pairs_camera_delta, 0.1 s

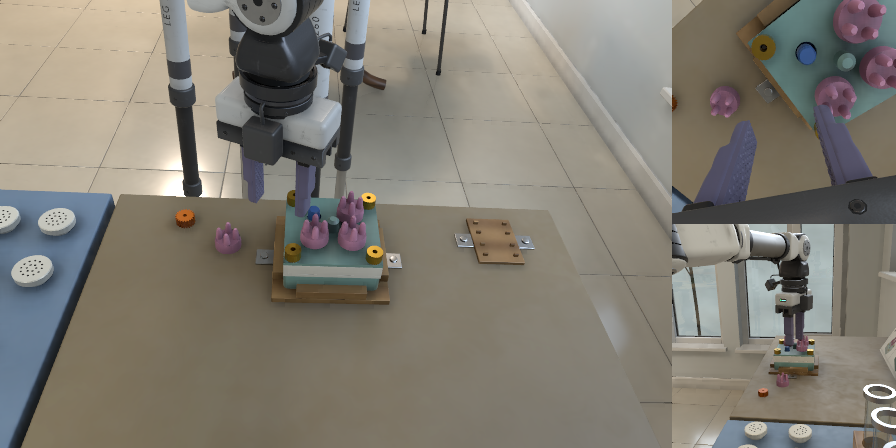R -62 -30 578, -7 71 70, 93 29 -21, 44. Base. Camera 489, 8 -72 -69

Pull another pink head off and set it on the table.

position x=+32 y=+9 z=-7 rotation rx=-1.5 ry=+12.9 rz=+12.4 | base forward=+0 left=+0 turn_left=+0.0
